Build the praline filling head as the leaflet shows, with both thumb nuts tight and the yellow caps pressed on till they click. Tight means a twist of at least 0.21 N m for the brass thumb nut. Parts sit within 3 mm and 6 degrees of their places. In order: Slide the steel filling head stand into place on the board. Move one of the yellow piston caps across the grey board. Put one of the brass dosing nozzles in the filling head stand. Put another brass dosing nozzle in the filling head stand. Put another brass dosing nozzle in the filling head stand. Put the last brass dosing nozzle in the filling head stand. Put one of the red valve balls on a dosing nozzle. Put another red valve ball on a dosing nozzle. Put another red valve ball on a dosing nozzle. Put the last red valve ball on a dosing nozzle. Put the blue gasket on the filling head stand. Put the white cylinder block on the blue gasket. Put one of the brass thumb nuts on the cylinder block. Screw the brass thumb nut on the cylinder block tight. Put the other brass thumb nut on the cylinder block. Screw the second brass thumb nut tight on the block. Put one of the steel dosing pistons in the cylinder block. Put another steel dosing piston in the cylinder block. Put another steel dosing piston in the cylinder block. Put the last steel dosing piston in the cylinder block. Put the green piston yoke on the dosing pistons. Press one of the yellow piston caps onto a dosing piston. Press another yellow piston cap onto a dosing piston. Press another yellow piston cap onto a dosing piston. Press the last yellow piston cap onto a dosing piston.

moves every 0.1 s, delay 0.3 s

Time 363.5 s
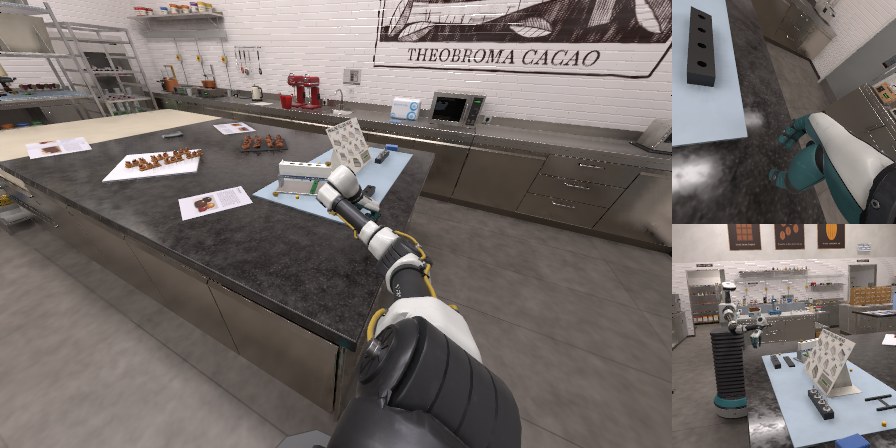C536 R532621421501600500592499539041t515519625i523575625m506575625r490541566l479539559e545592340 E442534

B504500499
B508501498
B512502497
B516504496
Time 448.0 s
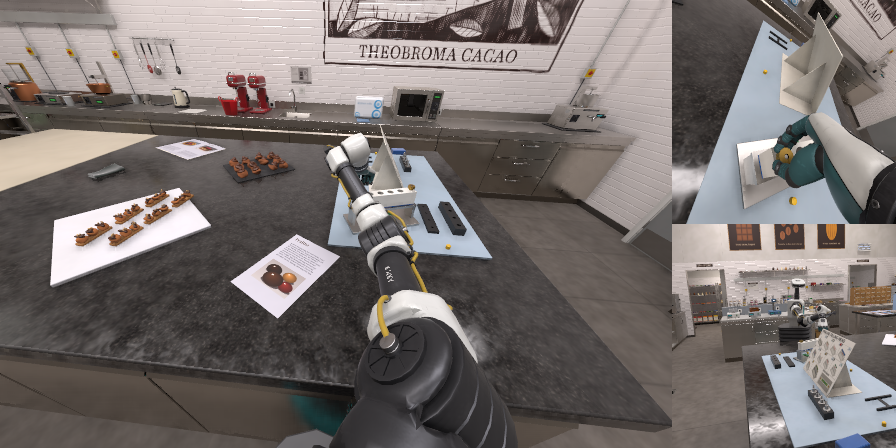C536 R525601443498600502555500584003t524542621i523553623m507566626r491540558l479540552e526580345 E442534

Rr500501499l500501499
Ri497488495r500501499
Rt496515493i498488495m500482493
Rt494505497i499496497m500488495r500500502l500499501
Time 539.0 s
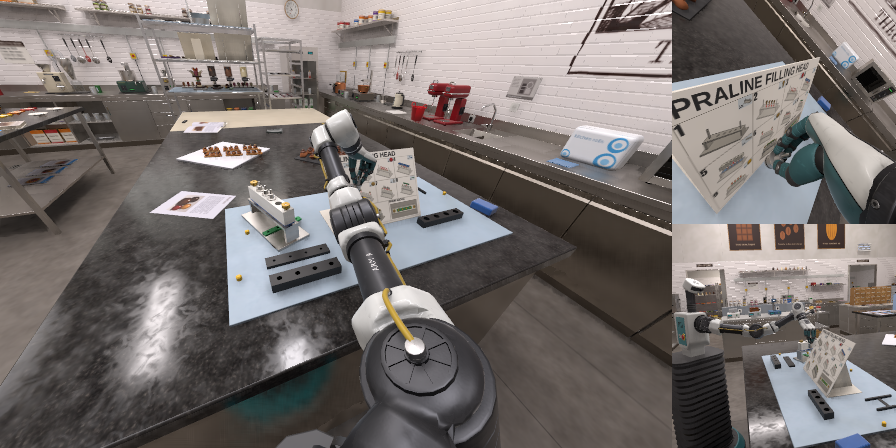C536 R520586436500600500573500568007t515533624i523554625m506556625r489543556l478542551e512572347 E442534

R448498487500490500500
R448497488500490501500
R448497488500490501500
R448497488501490500500
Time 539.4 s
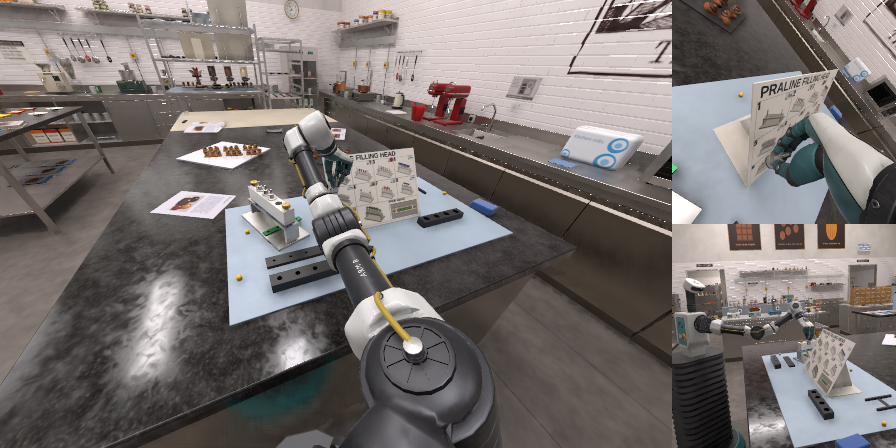C536 R499586432501600500563500577007t515533624i523554625m506556625r489543556l478542551e502576344 E442534

R449498488501490500500
R449498489500490500500
R451498489500491501500
R455498489500491501500
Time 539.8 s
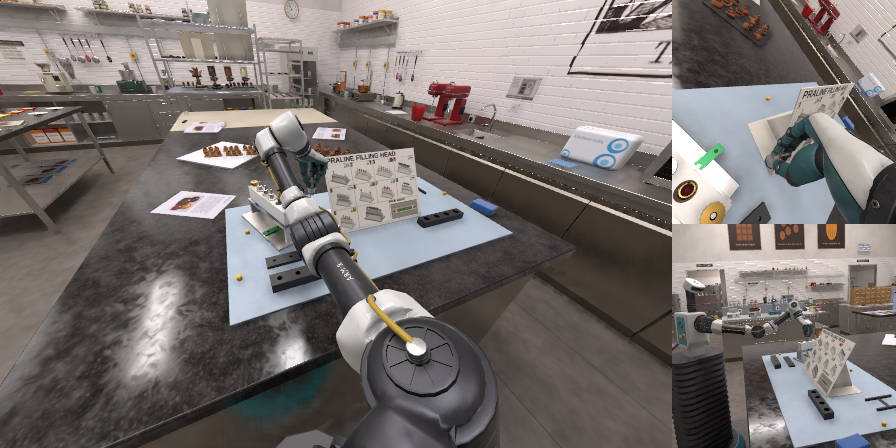C536 R477586429500600500552500586007t515533624i523554625m506556625r489543556l478542551e490575340 E442534

R462501490500492500500
R471504493500494500500
R482507495t499513496i498493497m500493497
R491508496
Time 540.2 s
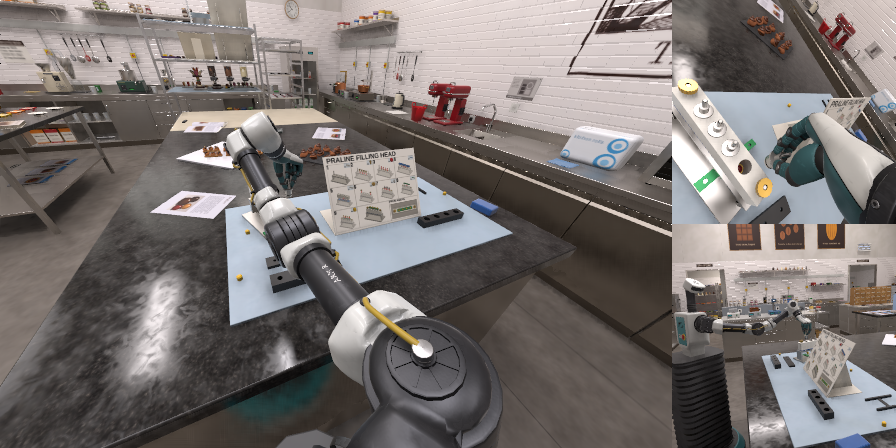C536 R461586425500600500542500591007t515533624i523554625m506556625r489543556l478542551e482573337 E442534

R497505497501499500500
hold
hold
Rt502513496i499494498m500492496
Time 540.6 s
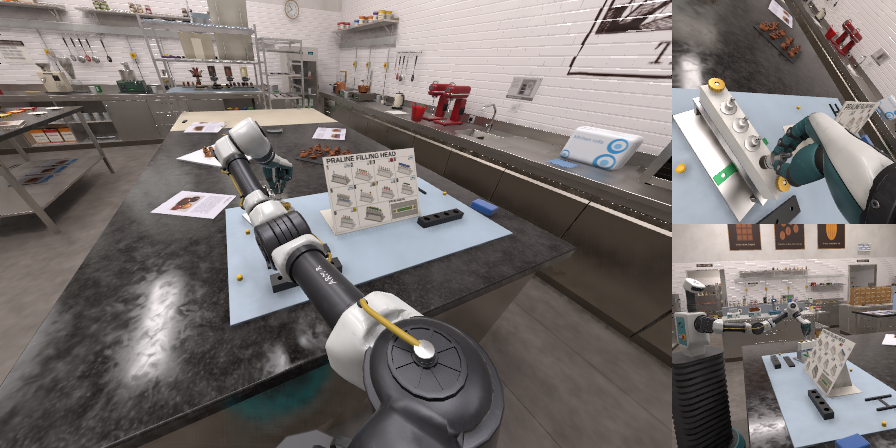C536 R454590424500600500538500593007t513533624i523553625m506557626r489543556l478542551e478573335 E442534

hold
hold
hold
R501497499
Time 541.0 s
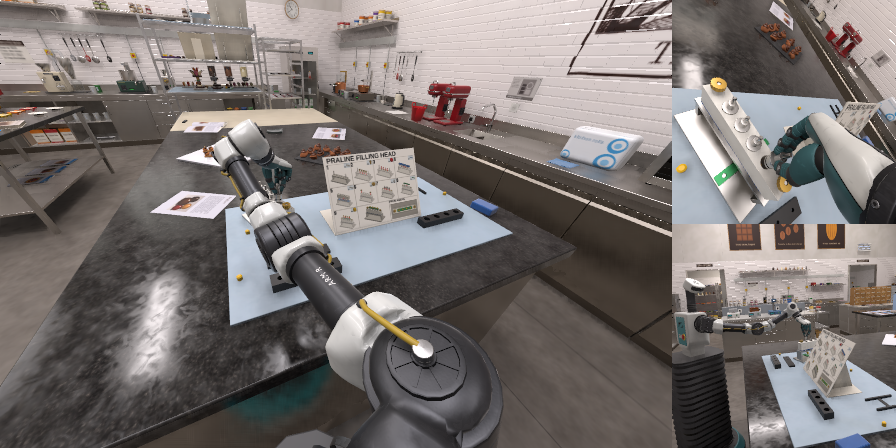C536 R454590424500600500537500593007t513533624i523553625m506557626r489543556l478542551e478573335 E442534

hold
hold
R501498498
hold
Rt503513496
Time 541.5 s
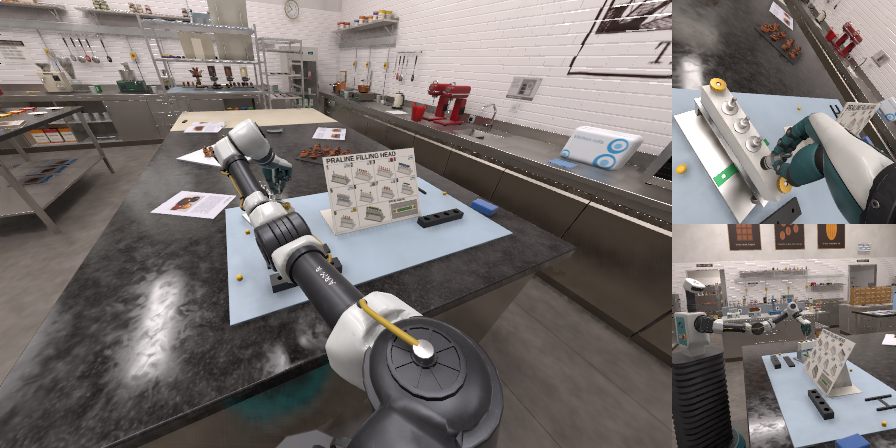C536 R454590425500600500538500593007t513533624i523553625m506557626r489543556l478542551e478573335 E442534

R501499498
R500501498
R499502498
R499502498
R500501498
R501501498
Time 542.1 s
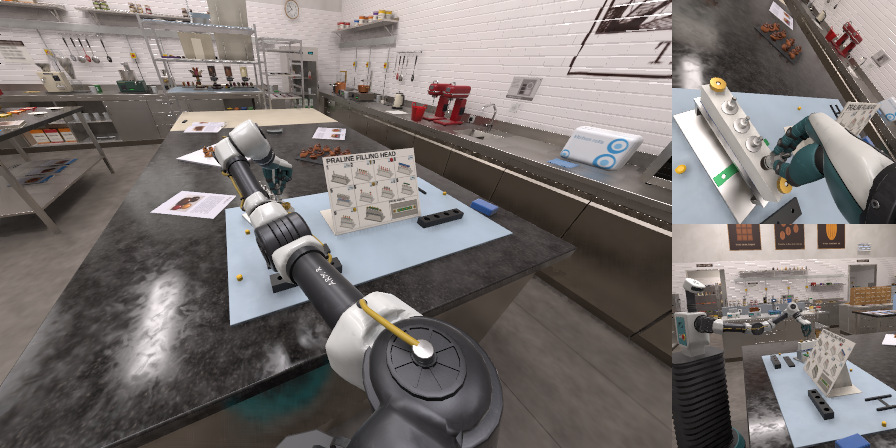C536 R454591425500600500538500593007t514533624i523553625m506556626r489543556l478542551e478573335 E442534

hold
R502499498
R502499498
R501499499
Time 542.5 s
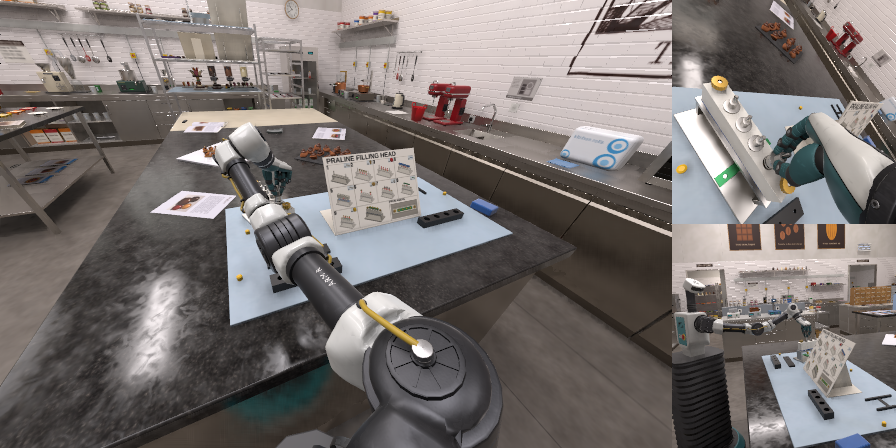C536 R453592425500600500538500593007t514533624i523553625m506556626r489543556l478542551e478574335 E442534

R500498499
R499498498
hold
R500498496
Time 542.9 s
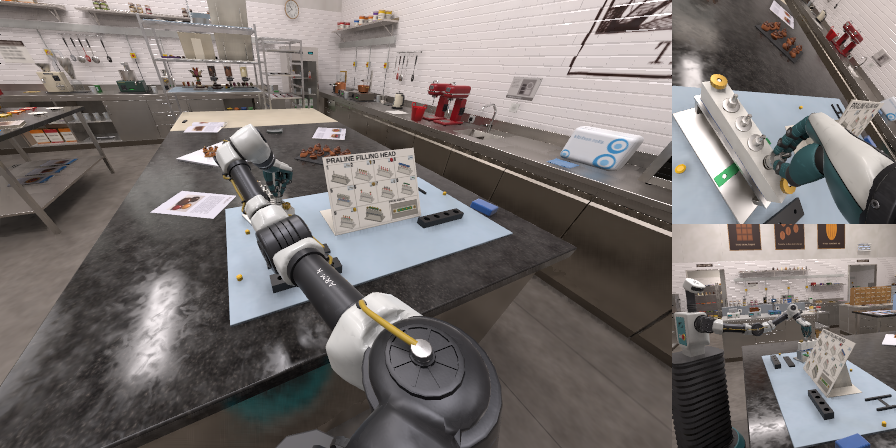C536 R454593425500600500538500593007t514533624i523553625m506556626r489543556l478542551e478574335 E442534

R501498496
hold
hold
R502498498
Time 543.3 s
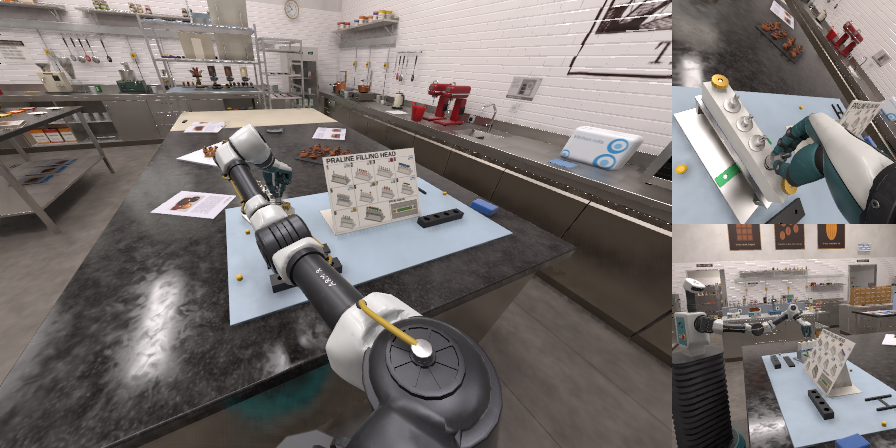C536 R453593425500600500538500593007t514533624i523553625m506556626r489543556l478542551e478574334 E442534

R502499498
R501500499
R500501499
R500503498
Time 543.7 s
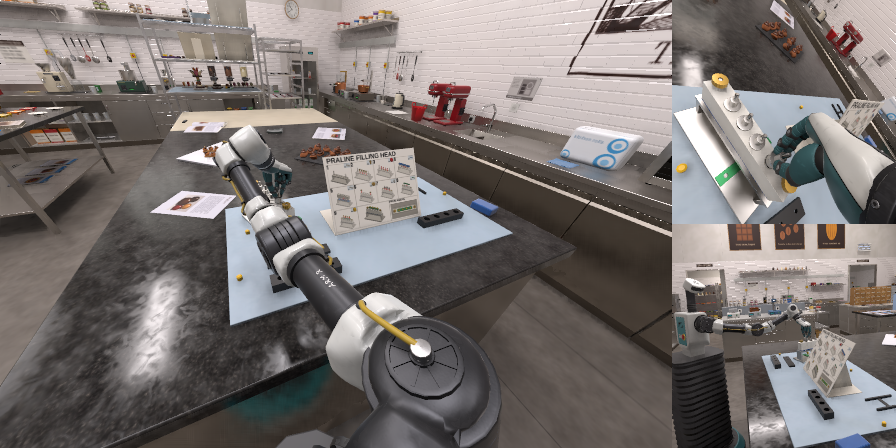C536 R454593425500600500538500593007t514533624i523553625m506556626r489543556l478542551e479575334 E442534

R500503497t503513495
hold
hold
R501497498
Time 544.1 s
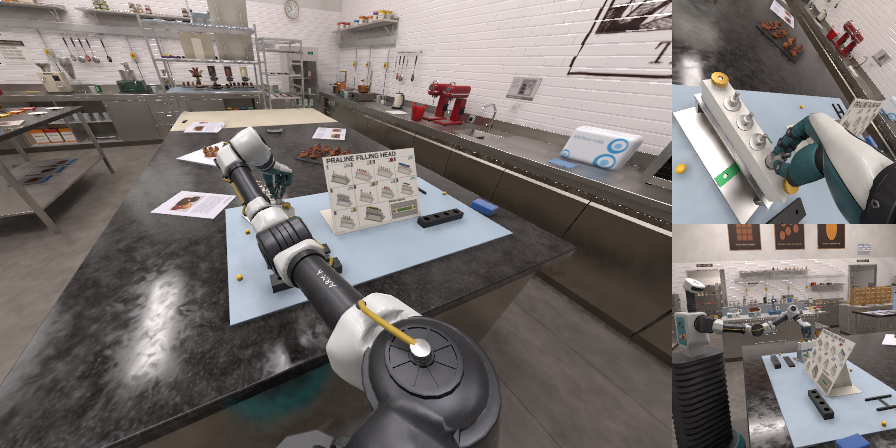C536 R454595425500600500538500593007t514533624i523553625m506556626r489543556l478542551e479576334 E442534

hold
R501498498
R501501498
R501504498
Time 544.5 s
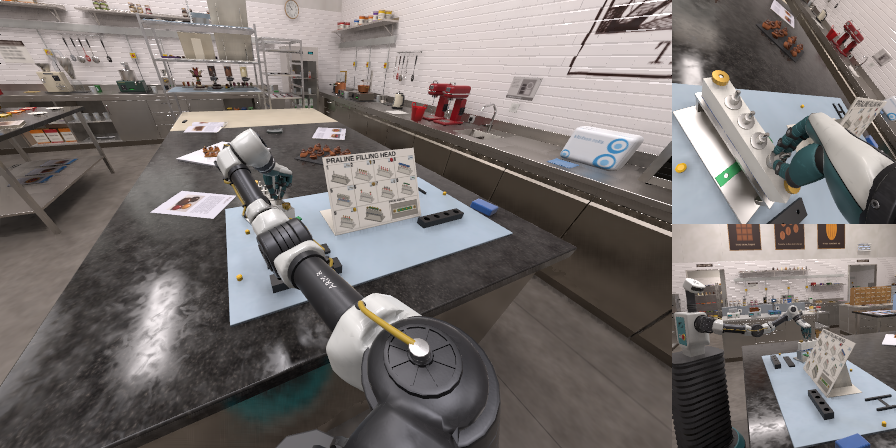C536 R454596425500600500537500593007t515533623i523554625m506556625r489543556l478542551e479576334 E442534

R501506498
R500505498
hold
hold
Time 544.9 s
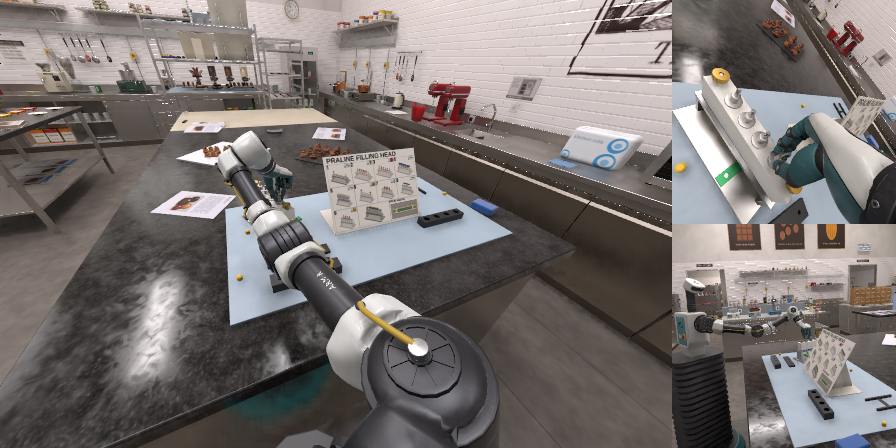C536 R454598425500600500537500593007t515533623i523554625m506556625r489543556l478542551e479578334 E442534

R501498498
hold
hold
R501499498t501507499i499497499m500496499
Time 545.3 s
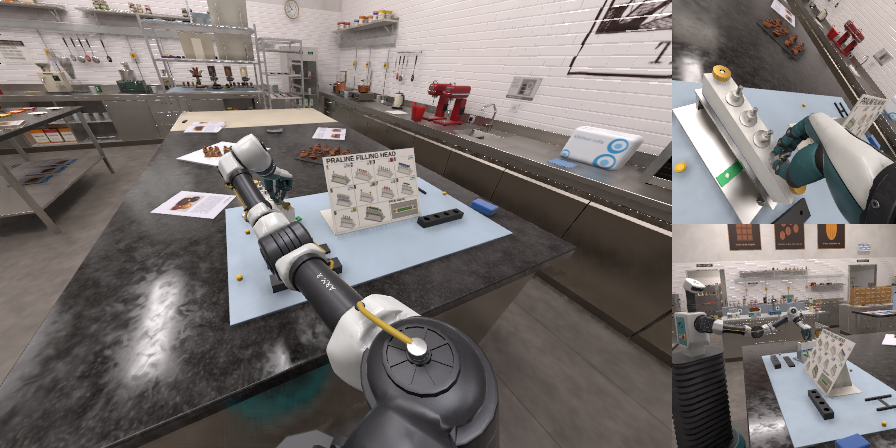C536 R453599425500600500538500593007t515533623i523554625m506556625r489543556l478542551e479578334 E442534

Rt499500500i500499500m500499500
Rt500498500i500502500m500502500
R501494497t500496500i500504500m500504500
R501480497t501495500i500512500m500509500r500499502l500499501
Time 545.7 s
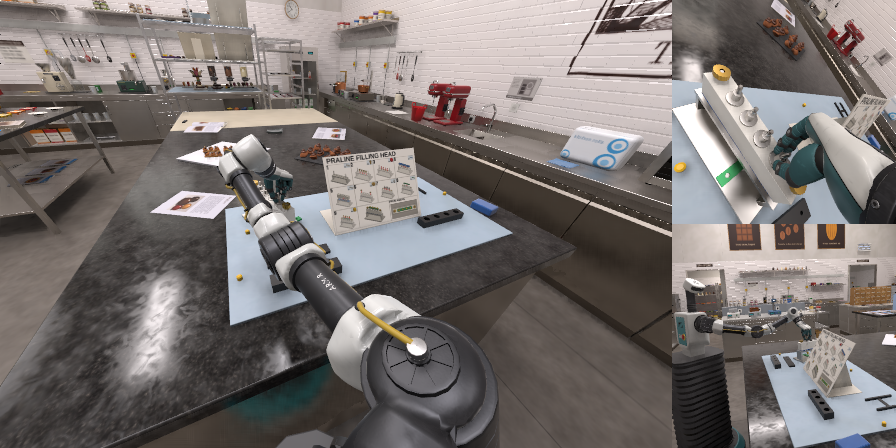C536 R454600425500600500538500593009t515532624i523554625m506557626r489543556l478542551e480579334 E442534

R501468498i500511499m500508499r500498506l501498505
R500472498t501500500i500507500m500504499r500499504l500499503
Rt500502500i500501500m500501500r500500503l501499505
Rr500499505l501499504
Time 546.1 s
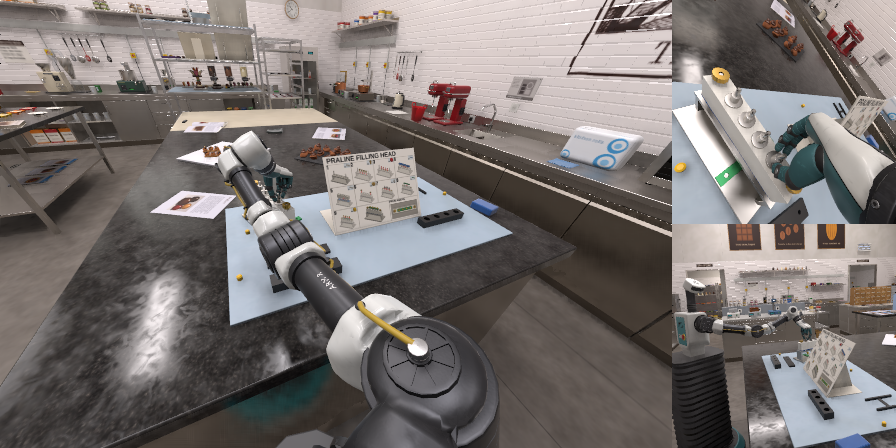C536 R454593425500600500538500593023t515527624i523564625m506565625r490541558l478541553e479575334 E442534

hold
hold
R501497498t500499501i500502501m500499499
Rt499490502i499512503m499492494
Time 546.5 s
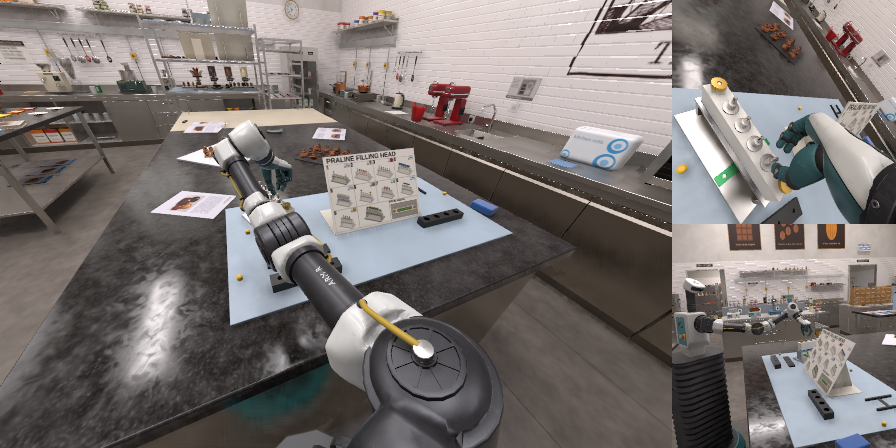C536 R454591425500600500537500593022t515528624i523565625m506566625r490540564l479539558e478573335 E442534

Rt499476502i497526502m499479476
Rt500467499i494533498m500479460r500500501l500500501
Rt501470497i493526496m501489464
Ri495514496m501500477
Rm501501490
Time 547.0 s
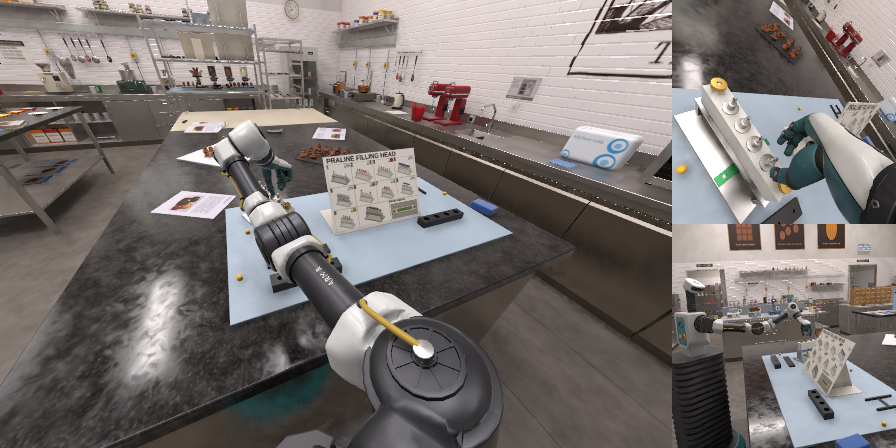C536 R454591425500600500538500593040t514512627i521585628m505548608r490540565l479539559e478573335 E442534

Rm500500495
hold
Rt500502501i500498501
R500493498500499500500t500515501i500483499
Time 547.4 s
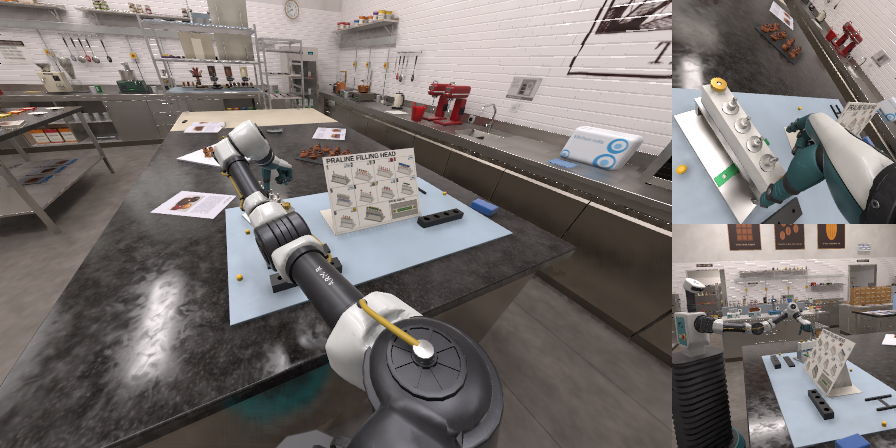C536 R454591425500600500538500593071t515488623i515605624m506544576r490540566l478539559e478573335 E442534

R499485498499498499500t500516501i500483498
R497479497499494496500t500512501i500487494
R495479495498489494500i501487484
R493484495498486492500i501489486
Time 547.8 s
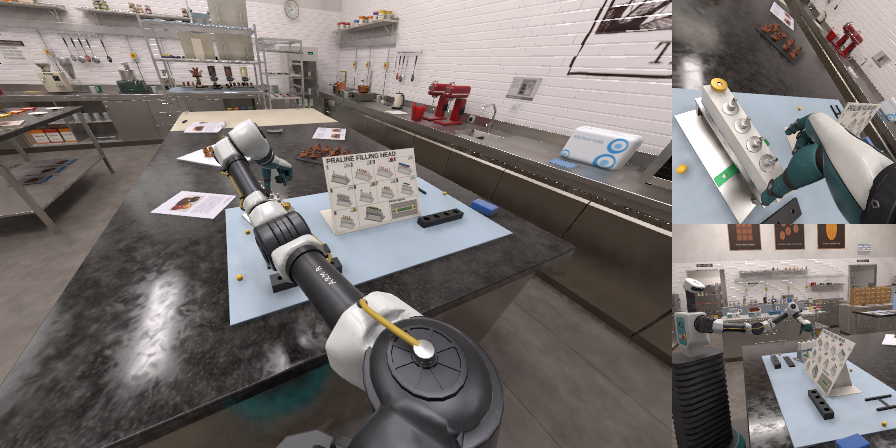C536 R453588425500600500536500593053t515498624i515590624m506543575r490540566l478539559e478571335 E442534

R492488495498484491500t500499497i501491491
R491492494499483490500t500504493i500498498
R491495494499483490500t500509486i500497500
R491497494500483490500t500511484
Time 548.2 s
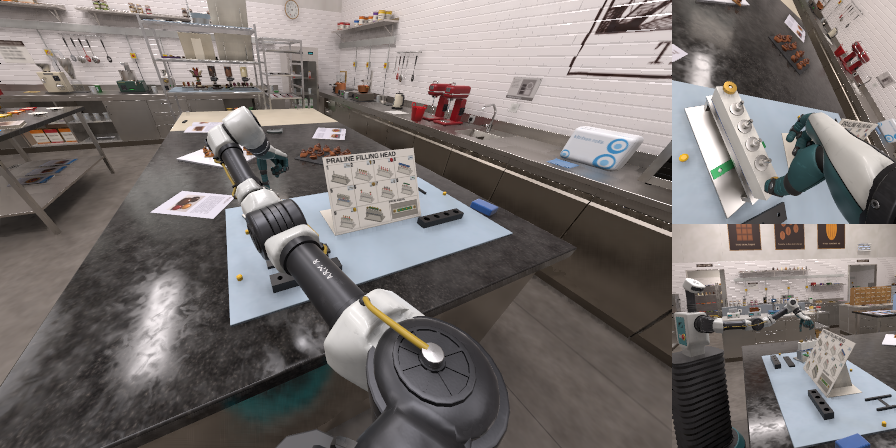C536 R451582424511599498519500598041t515504625i516575608m506543575r490540566l478539559e475564334 E442534

R491498494500483490500t501510488
R491499493501483490500t499500500i500498499
R492498493501483490500t500501502i501496499m500500498r500501499l501500499
R492500493502483490500t500502498i500499500m500500499r500501500l501500500
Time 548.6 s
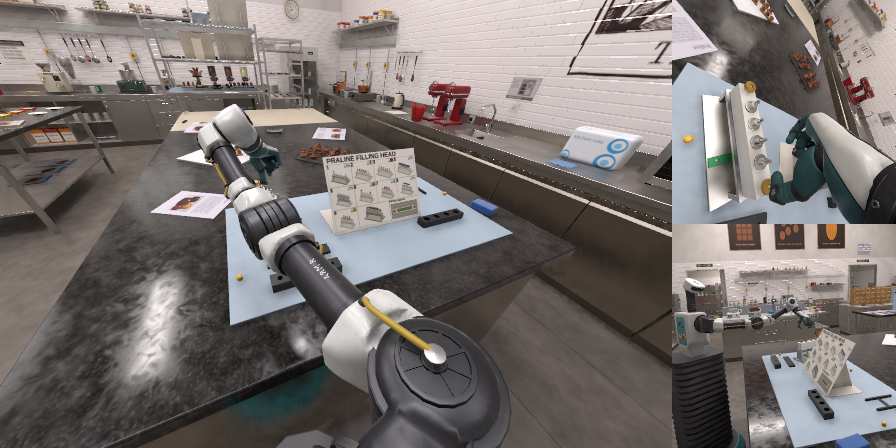C536 R448581422525597501496500600027t516517608i516573608m506543575r490540566l478539559e473564332 E442534

R492501494503483490500t501506495i500497499m500500499r500500499l500500499
R492506493503483490500t501508495i501495498m500500497r500500497l500500497
R492508493504483490500t501502499i500502500m500500501r500500501l500500501
R492514493504483491500
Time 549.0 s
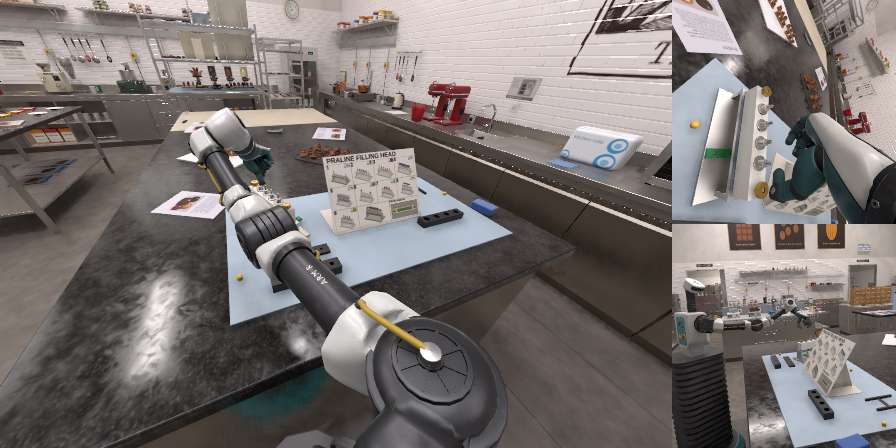C536 R445582421536593509475500597023t516518608i517570607m506543573r490540565l479539559e472567331 E442534

R492520493505483491500t500498501r500500502l500500502
R493530493505484492500
R493540493505484492500
R494548494505486493500
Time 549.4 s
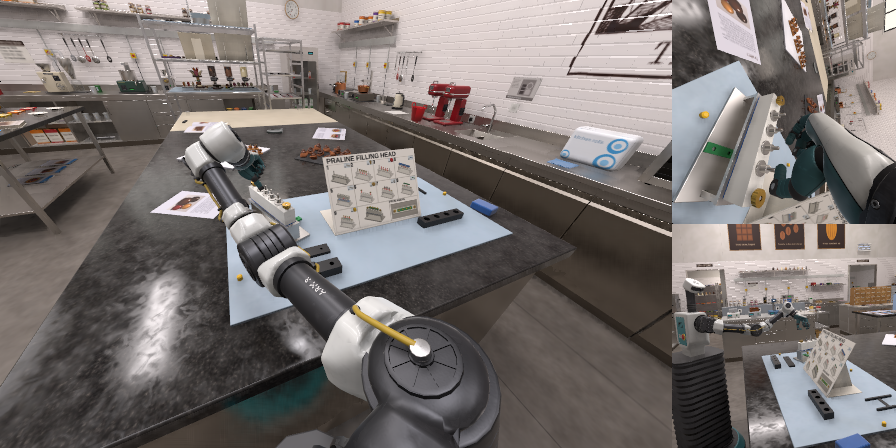C536 R441587420545586526450500587021t517522606i517572607m506543574r490540566l478539560e472580328 E442534

R495553494504489495500
R497555495503492497500
R499550497502495498500
R499545498502497499500
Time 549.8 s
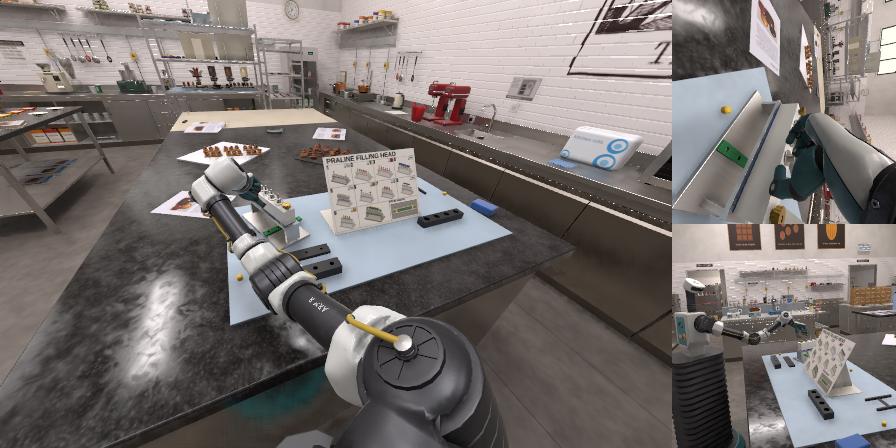C536 R439606418547579540434500575021t517522606i517572607m506543574r490540566l478539560e477597324 E442534

R500537498501498499500
R500528498
R500518498
R500510498
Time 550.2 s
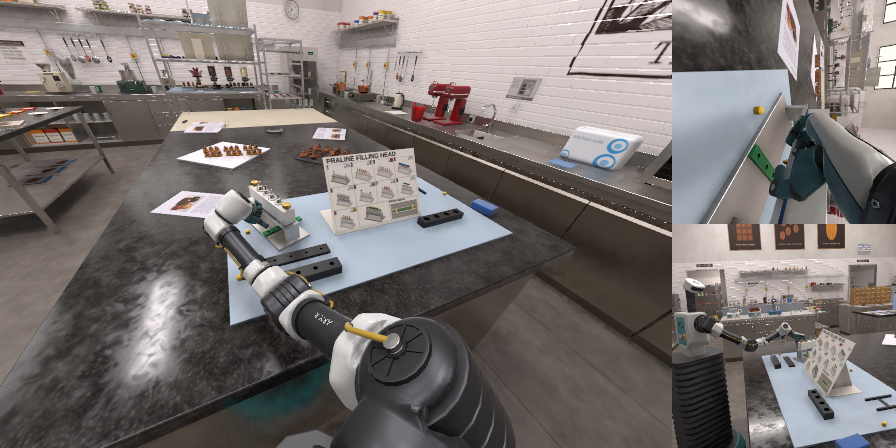C536 R438625418546577544430500572021t517522606i517572607m506543574r490540566l478539560e481605320 E442534

hold
hold
hold
hold
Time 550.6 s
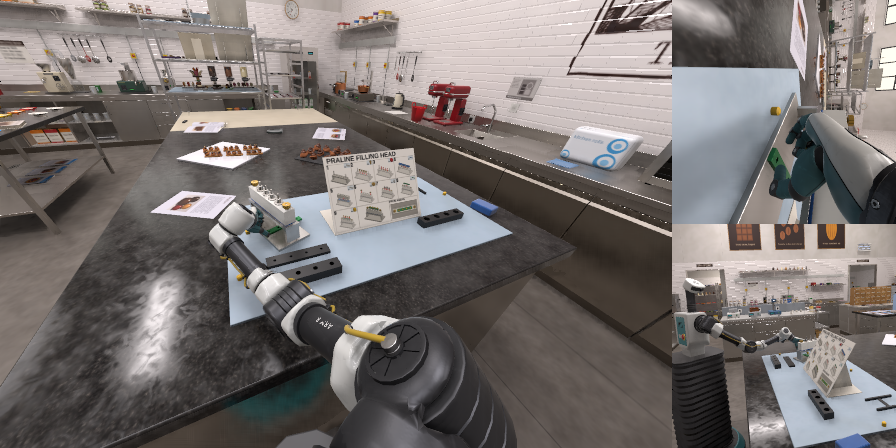C536 R438631418546577544430501571021t517522606i517572607m506543574r490540566l478539560e482607319 E442534

hold
R500497499
R500497500
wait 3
R505503501501500500500
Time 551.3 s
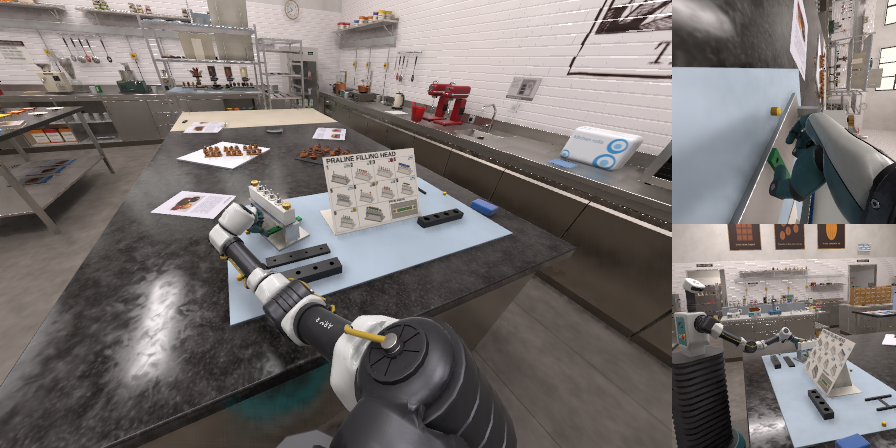C536 R438631418546577544430500571021t517522606i517572607m506543574r490540566l478539560e482607320 E442534

R508507505
R509510506
R507507505
R504506502
R502504500
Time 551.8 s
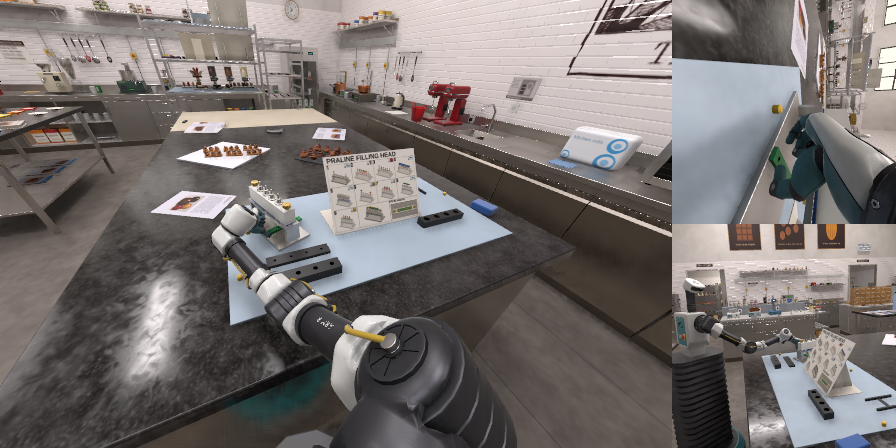C536 R439633419546576545430500571021t517522606i517572607m506543574r490540566l478539560e483607320 E442534

R501502499500501500500
R500500499
R500500499
Ri499501501
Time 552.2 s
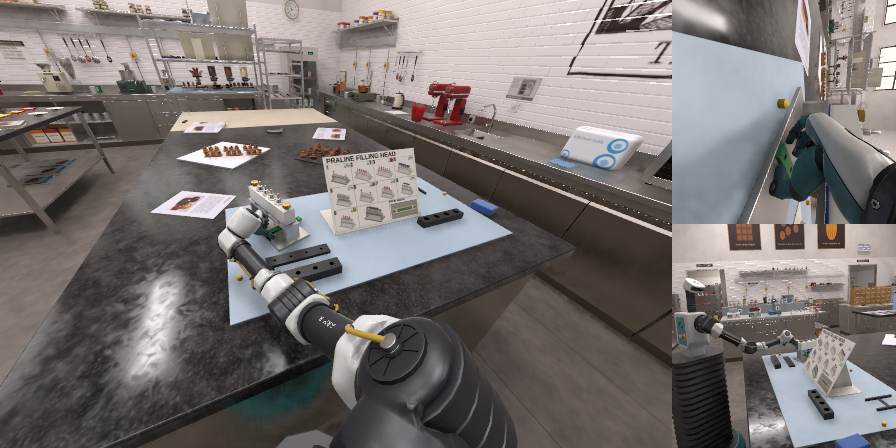C536 R441636421546577545430500572021t517522606i517572607m506543574r490540566l478539560e484607320 E442534

hold
Rt501505501i500496501
R501500498t501505500
Ri501495500
Rt501502500i501495500
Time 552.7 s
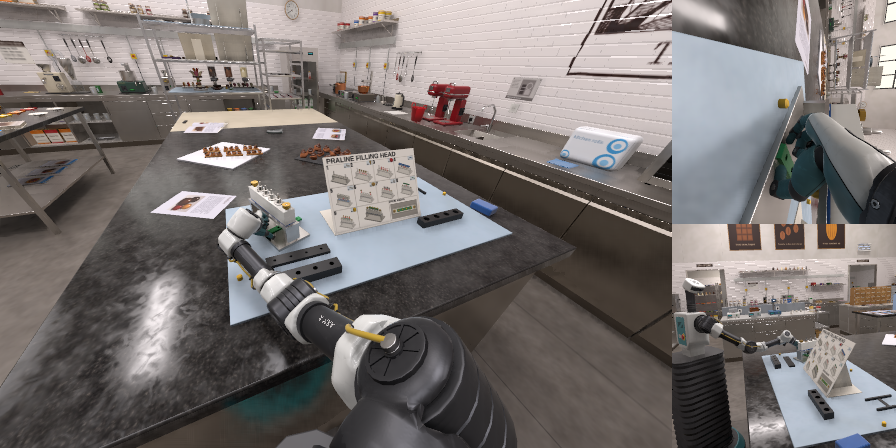C536 R441636421546577545431500572021t516522606i517572607m506543574r490540566l478539560e484607321 E442534

Ri501495500
Rt500497500i501495500
Ri501495500
Ri500495500
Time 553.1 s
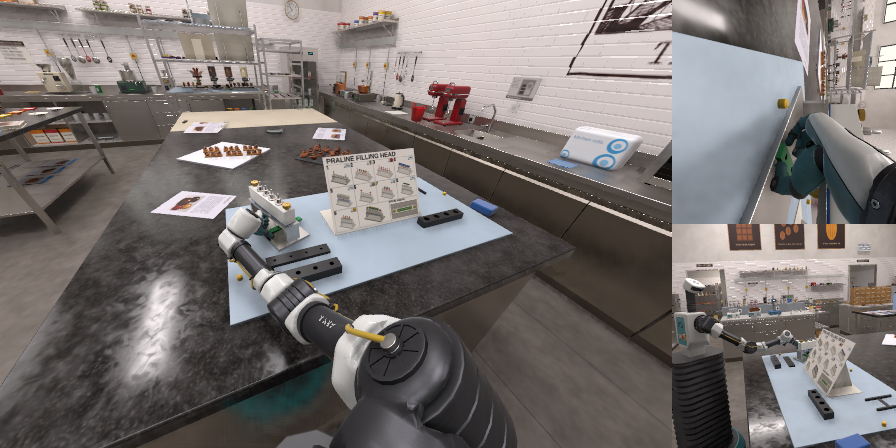C536 R441636421546577545431500572013t517527606i517566608m506543574r490540566l478539560e484607321 E442534

Ri500495500
Ri500496500
Ri500500501
R501501498t500503499i500499499m500500499r500500499l501500499
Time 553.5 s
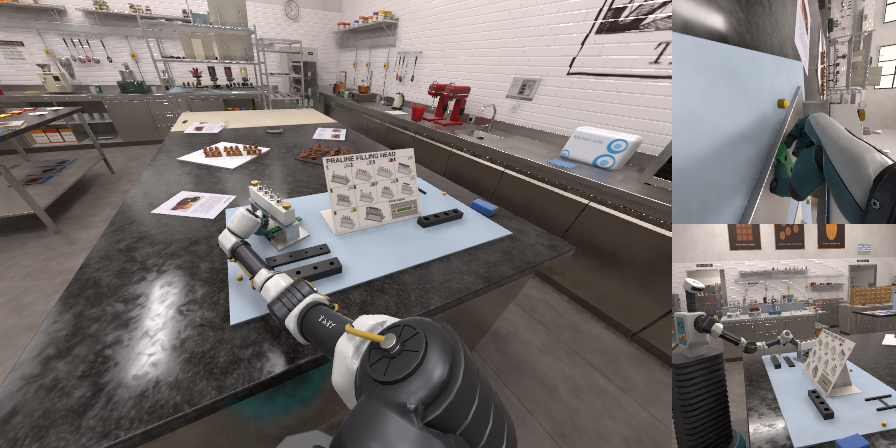C536 R441636421546577545431500572014t517524606i518562607m506543574r490540566l478539560e484607321 E442534

Rt500504499i500497499m500500497r500500497l501500497
hold
Rt500503499m500500497r500500497l501500497
Rt500502499m500500497r500500497
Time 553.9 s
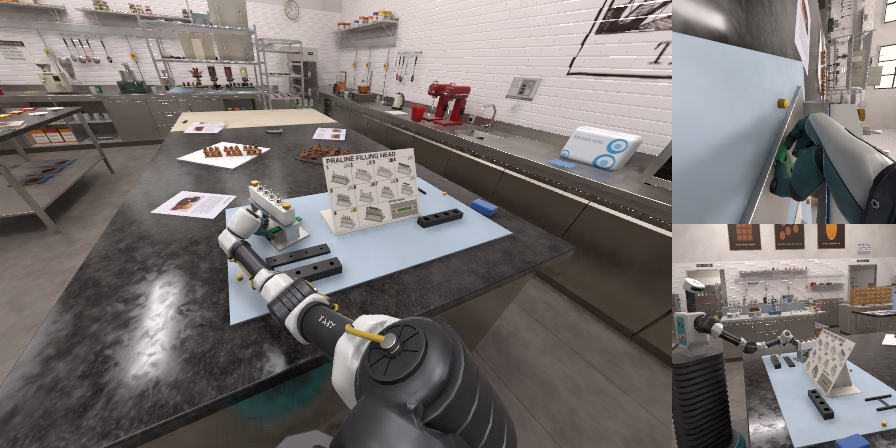C536 R441636421546577545431500572012t517525606i518561607m506543573r490540565l479539558e484607321 E442534

Ri501496499m500500497l500500498
Rm500500497r500500497l500500498
hold
Rm500500497r500501498l500501498
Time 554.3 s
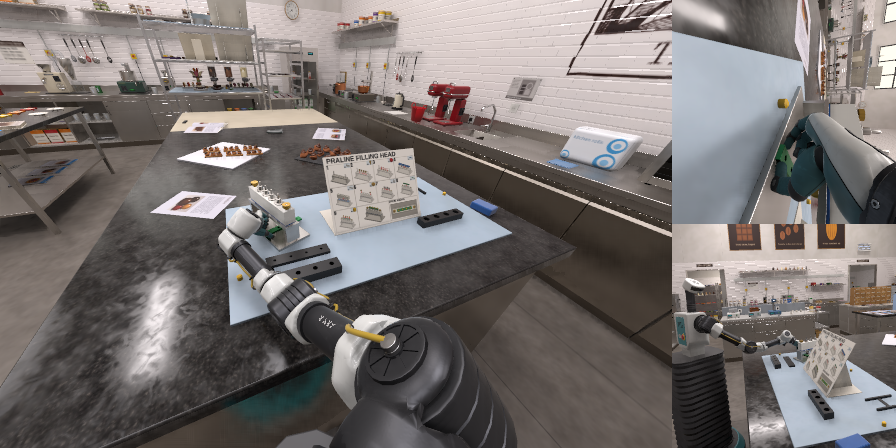C536 R441636421546577545431500572011t517526606i518561607m506543568r490540560l479539555e484607321 E442534

R501499498
R500497498
R498497496m500501499r500501499l500501499
R495497493
R491497488t500501500i500497499m500501500r500501500
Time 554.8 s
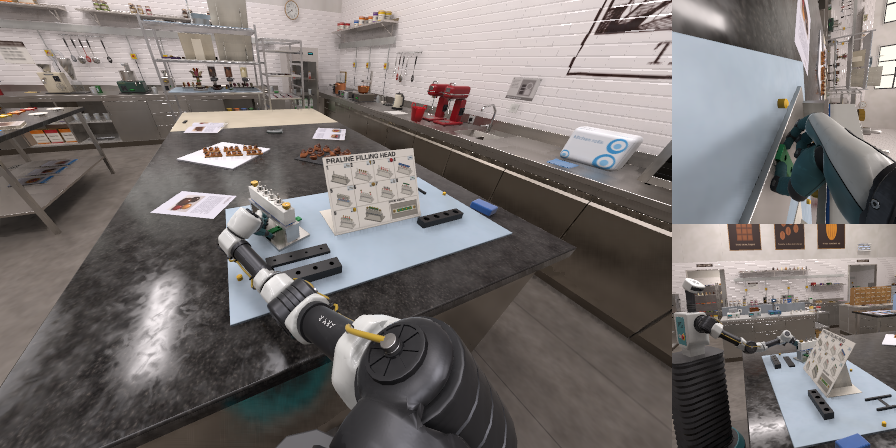C536 R441636421546577545431500572011t517526606i518561608m506543565r490541558l479540553e484607321 E442534

R487497485t500500499m500500502l501500501
R482497481r500500502l501499502
R478497478t500500499m500499502
R476497475t500501500
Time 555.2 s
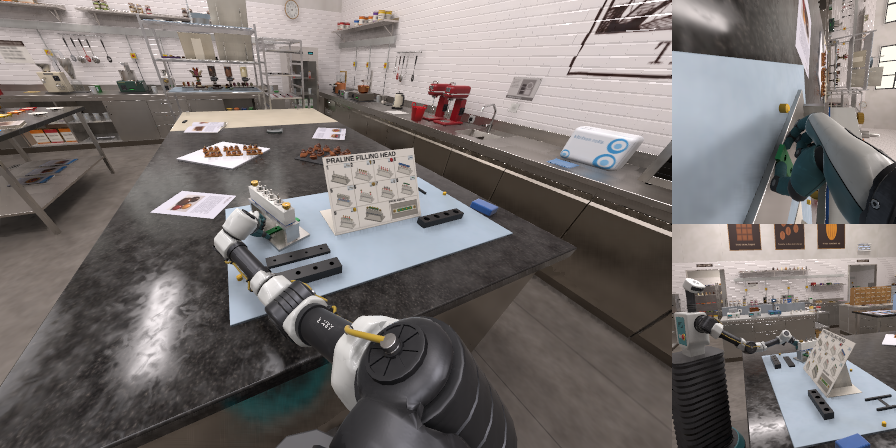C536 R438636418546577544431500572012t517526606i518561608m506544565r490542558l478541552e482608318 E442534

R475497474
R475497474
R476497475
R476498474
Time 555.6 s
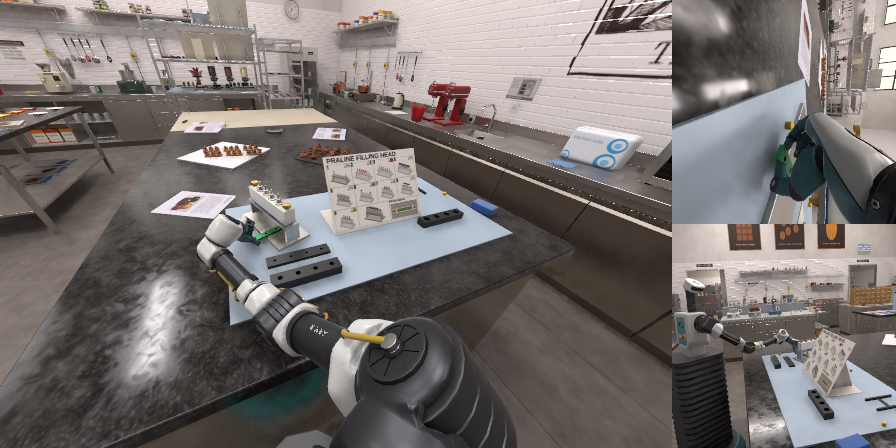C536 R428635409546577545431500572012t517525606i518561608m506543567r490541560l479540554e477608313 E442534

R476498475
R477498476
R478498477
R481500479
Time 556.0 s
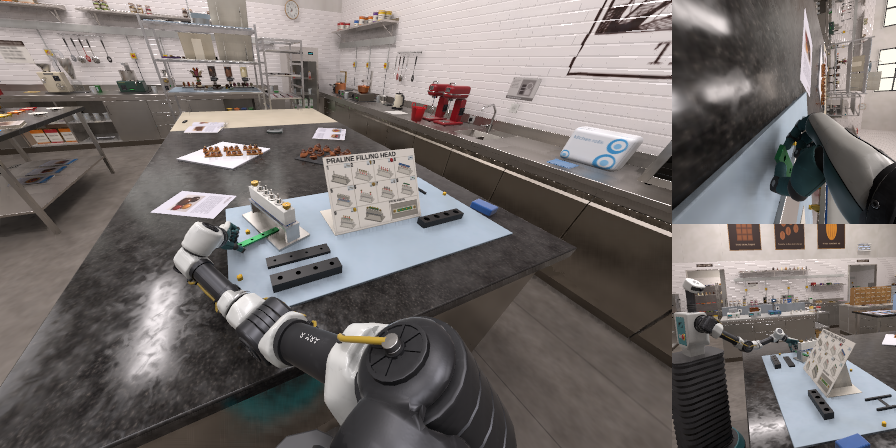C536 R419635399546577545431500572012t517525607i518561608m506543567r490541560l479540554e471608307 E442534

R484501482
R488503486
R491504490
R495505494t500502499i500498499m500500501r500500501l500500501
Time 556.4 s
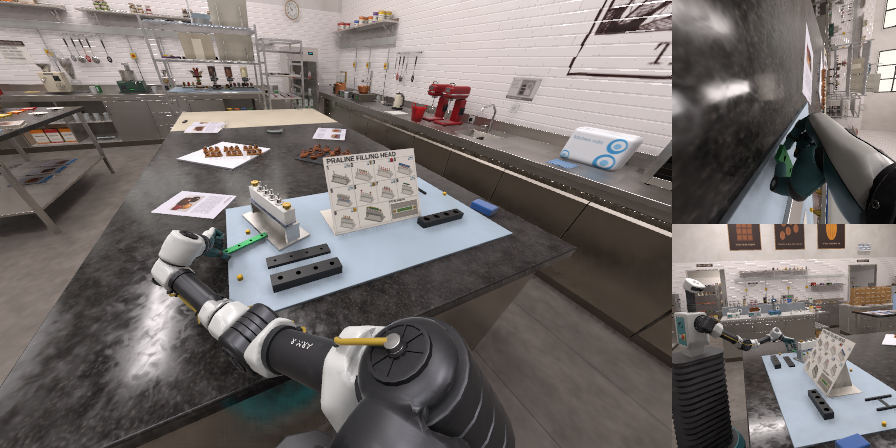C536 R411636392546577544431500572012t517525607i518561608m506543567r490541560l479540554e467606304 E442534

R498504497i500498500
hold
Rt500501500
Ri500499500
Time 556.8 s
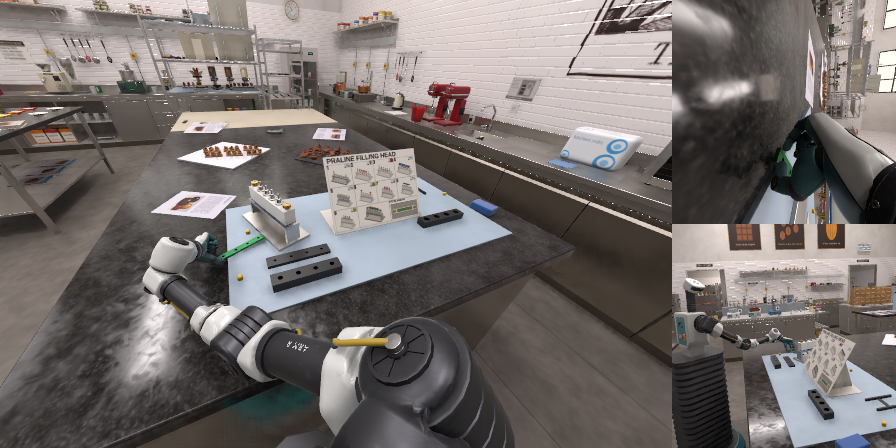C536 R408638389547577545431500572008t517528605i518558607m506543568r490541561l479540555e464605302 E442534

Rt500501501
Ri500498500
R501498499t501501500
R501497499t501502500
R501496499i500498499
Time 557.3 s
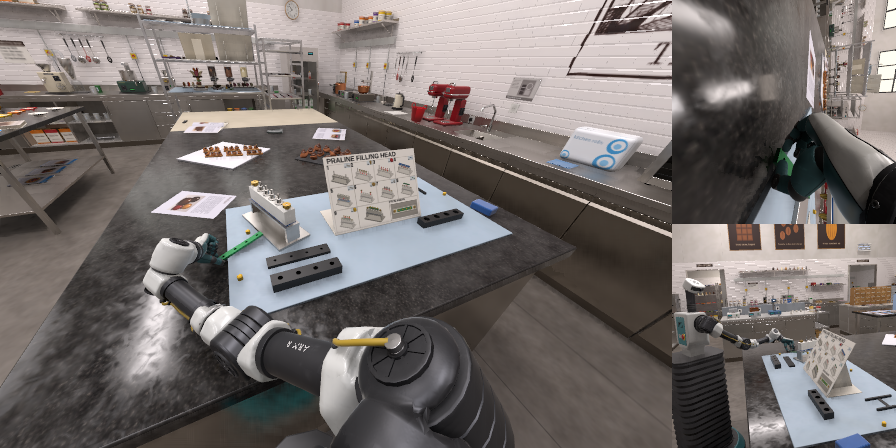C536 R408638389546577544431500572007t517529605i519557607m506543568r490541561l479540555e464605302 E442534

R501495499
Rt500501500i500498500
Rt500501500r500500499
Rt500502500i500498500m500501500l500500499
